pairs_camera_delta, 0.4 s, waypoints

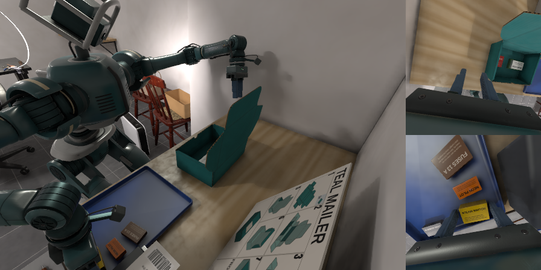R -253 291 440, -2 83 56, 62 45 -64, 71. L 153 -176 839, 6 96 26, -61 24 -76, 34. Base. Camera 512, 1 -83 -56

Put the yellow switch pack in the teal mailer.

R: position x=+1 y=+3 z=+1 rotation rx=+0.4 ry=+0.1 rz=-0.1 grip=-23 | L: position x=+0 y=+0 z=+0 | base forward=+0 left=+0 turn_left=+0.0
